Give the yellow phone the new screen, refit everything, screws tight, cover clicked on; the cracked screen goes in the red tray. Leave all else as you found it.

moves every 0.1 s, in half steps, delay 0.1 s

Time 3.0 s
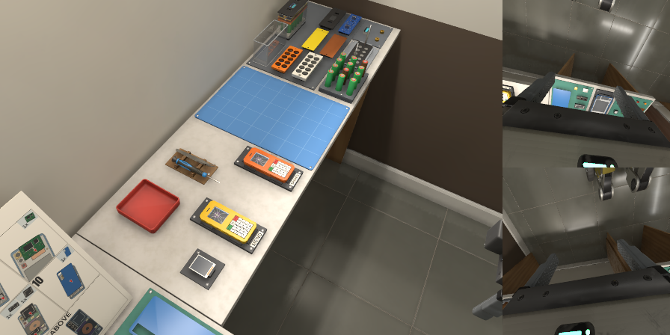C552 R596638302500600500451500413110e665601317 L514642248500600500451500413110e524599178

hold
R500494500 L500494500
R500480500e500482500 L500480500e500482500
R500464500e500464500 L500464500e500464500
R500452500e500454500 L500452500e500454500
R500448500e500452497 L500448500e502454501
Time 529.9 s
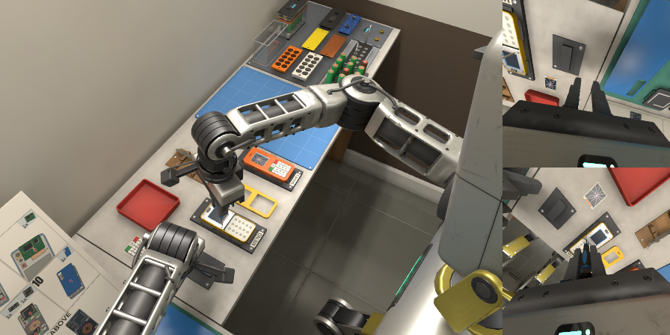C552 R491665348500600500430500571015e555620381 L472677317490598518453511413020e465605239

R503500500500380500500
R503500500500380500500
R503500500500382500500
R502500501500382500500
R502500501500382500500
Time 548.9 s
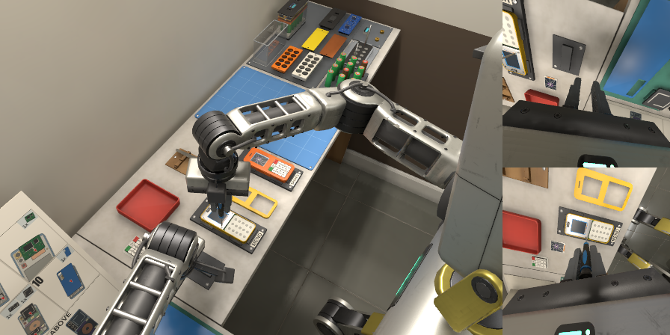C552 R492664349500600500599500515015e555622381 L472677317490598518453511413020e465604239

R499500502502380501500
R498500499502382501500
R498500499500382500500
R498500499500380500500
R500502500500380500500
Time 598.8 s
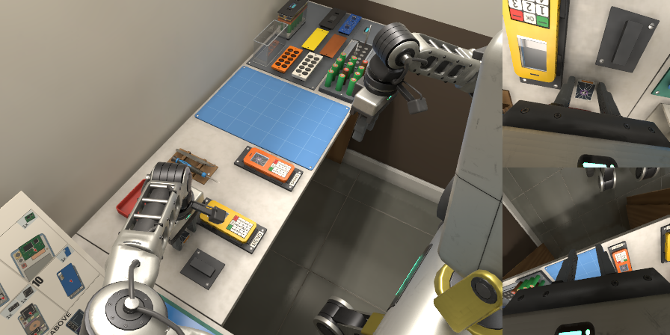C552 R568649389500600500434500425034e633623401 L471689344500600500448500414039e470610276

L500500500500500500497
hold
L500500500500500500497
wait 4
L500490500
L500476500
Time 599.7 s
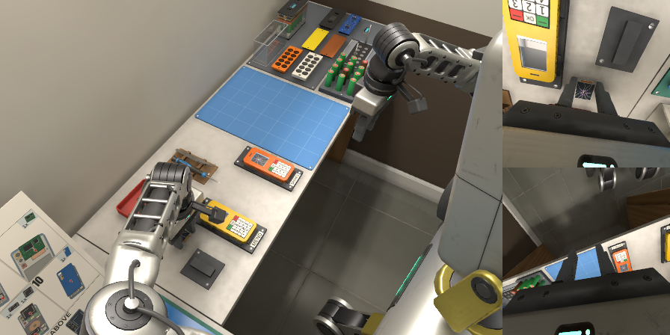C552 R568649389500600500434500425034e633623401 L471688344500600500448500414035e470610276

L500458500
L498448503e505472497
L483448517e511476509
L468456533
L452476551
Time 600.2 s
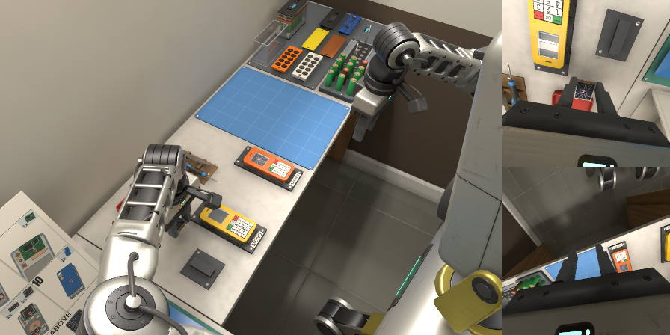C552 R568649389500600500434500425034e633623401 L468676348500600500448500414035e472605278

L443494559
L449512551
L463520537
L479516519502502501500
hold
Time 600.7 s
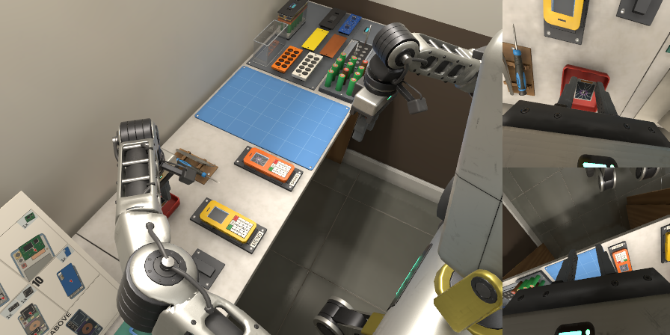C552 R568649389500600500434500425034e633623401 L457678359500600500448500415035e477614291

L499502502
hold
L500504500
L501518498
L500536497
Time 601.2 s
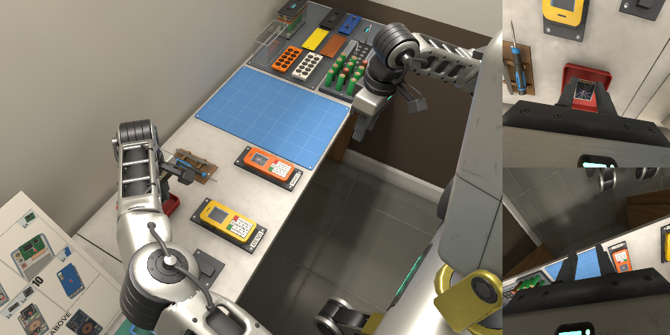C552 R568649389500600500434500425034e633623401 L457679359500600501448501415035e477615290

L500544497
L498538499e501514506
L500526500
L502514501500500500500
hold
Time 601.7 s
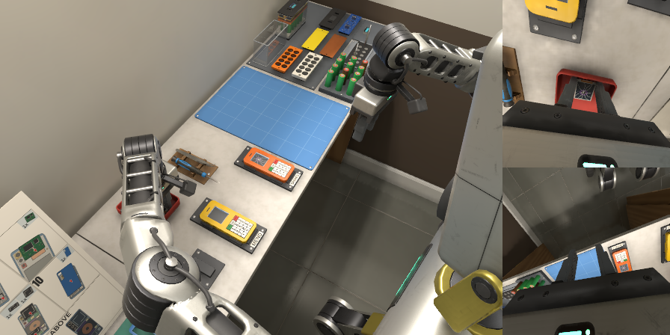C552 R568649389500600500434500425034e633623401 L457688359500600501448500415035e477618291

L500500500500500500509
L500500500
hold
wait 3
L500474500
L501448498
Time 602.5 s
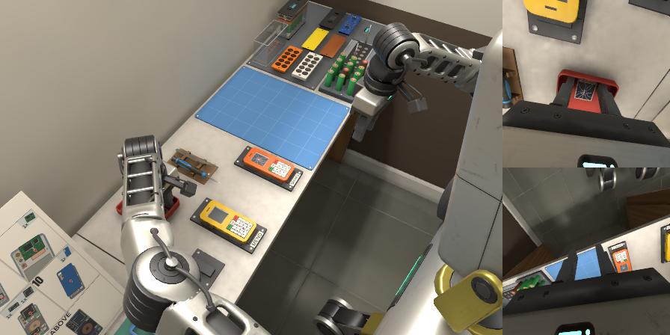C552 R568649389500600500434500425034e633623401 L457686359500600500448500415044e477617291

L502432494
L504436483500502500500
L508442458500504500500e479448453
L514448434498506499500
L518454417498506499500
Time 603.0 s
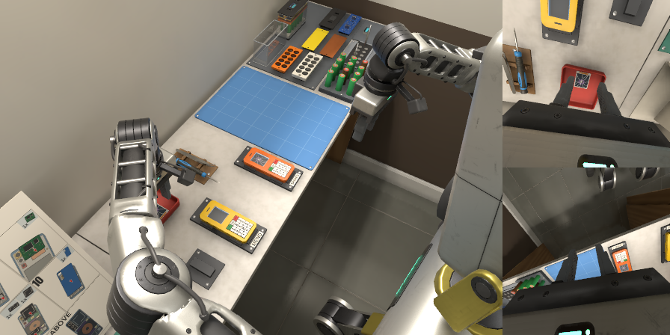C552 R568649389500600500434500425034e633623401 L458670351500600500445500416044e473605280

L520460411500508500500
L520462408500508500500
L520460408498508499500
L520460408498508499500e492474407
L521462409501508498500e498478406
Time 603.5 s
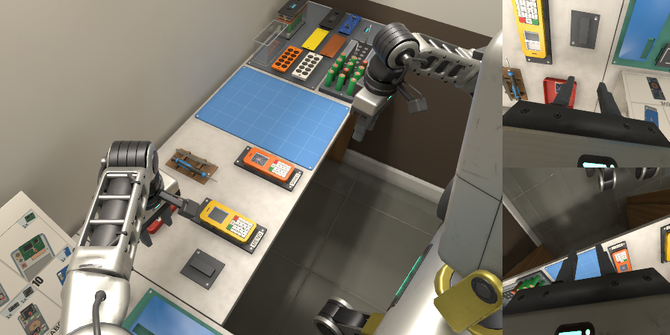C552 R568649389500600499434500425034e633623401 L463660329499600501440500420044e468597254

L521462407498506499500e502486407
L520462408498506499500e506494410
L518466417498506499500e509500418
L515472430498506499500
L508484458498504499500
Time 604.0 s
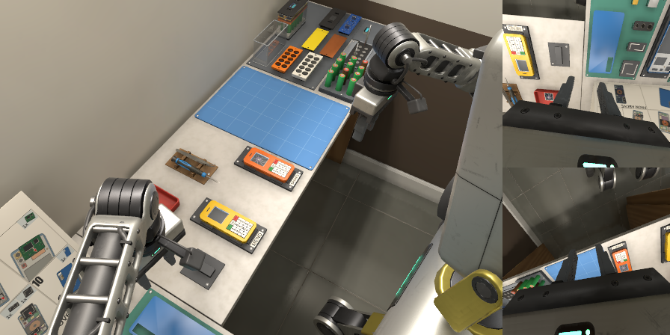C552 R568649389500600500434500425034e633623401 L469651306500600501435501424044e470595231

hold
hold
hold
L500500500
hold
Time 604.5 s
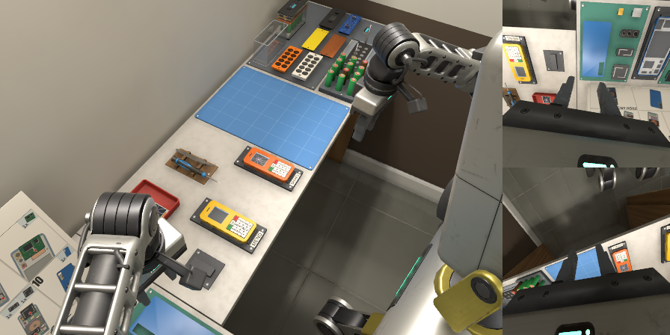C552 R568649389500600500434500425034e633623401 L469649302500600501434501425044e470596230

hold
hold
hold
hold
hold
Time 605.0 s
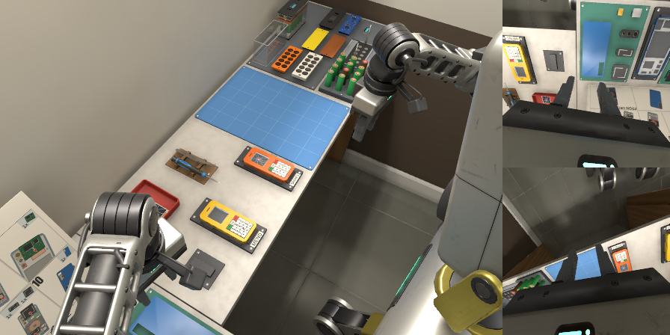C552 R568649389500600500434500425034e632623401 L469649302500600501434501424044e470596230

hold
hold
hold
hold
hold
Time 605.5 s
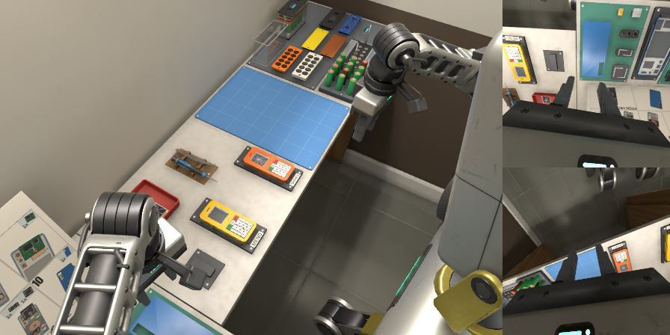C552 R568649389500600500434500425034e632623401 L469649302500600501434501424044e470596230

done
